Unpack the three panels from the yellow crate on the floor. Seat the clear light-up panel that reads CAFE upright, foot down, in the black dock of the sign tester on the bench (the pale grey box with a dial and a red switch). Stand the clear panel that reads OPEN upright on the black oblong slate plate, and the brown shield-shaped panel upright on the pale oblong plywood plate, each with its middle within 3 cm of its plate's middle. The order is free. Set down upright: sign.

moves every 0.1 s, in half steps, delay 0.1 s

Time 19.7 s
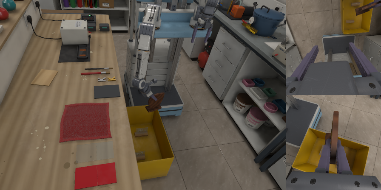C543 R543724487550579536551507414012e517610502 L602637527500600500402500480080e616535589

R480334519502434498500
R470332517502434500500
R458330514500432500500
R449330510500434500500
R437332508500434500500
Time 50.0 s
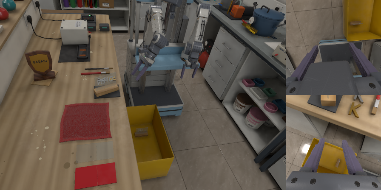C543 R505680475451583474455501589045e530609562 L602709527500600500402500480080e616608589

R544654566503510493500
R539656563503510493500
R537658560505508493500
R533658559505508493500
R534658557505508493500
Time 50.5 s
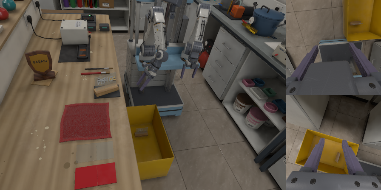C543 R513711487453586479461501592045e533612556 L602709527500600500402500480080e616608589

R530660557503510493500
R530660555503510493500
R526662554505510493500
R527662552505510493500
R525662552505510493500
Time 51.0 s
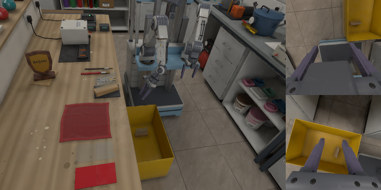C543 R519739496455588484466500594045e539619541 L602709527500600500402500480080e616608589

R525662552503510493500
R523664549504510491500
R521664549504510491500
R521664547504508489500
R521664547504508489500
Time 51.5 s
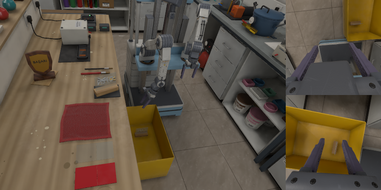C543 R524775507459591490472498596045e549647516 L602709527500600500402500480080e616608589

R520664545502508488500
R518664544502508488500
R516666542500508490500
R515666540500506490500
R514662535500504490500
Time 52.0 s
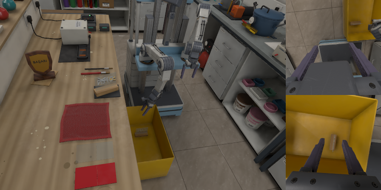C543 R527808515465593494477498597045e555680506 L602709527500600500402500480080e616608589

R510654531500504492500
R508638524499504494500
R505620517499502496500
R504596509
R503572505498500498500
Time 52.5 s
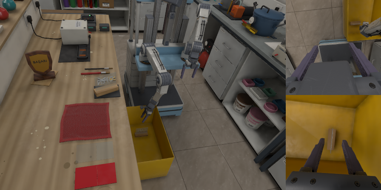C543 R529834520468595495480499598045e555703507 L602709527500600500402500480080e616608589

R502544502
hold
hold
hold
hold
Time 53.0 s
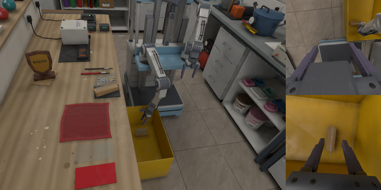C543 R529844521469595494479500598045e555712509 L602709527500600500402500480080e616608589

hold
R500510500e498510500 L500510500e500510498
R500526500e498526500 L500526500e500526498
R500544500e498544500 L500544500e500542498
R500552500e498552500 L500552500e500552498
R500548500e498548498 L500550500e500552500
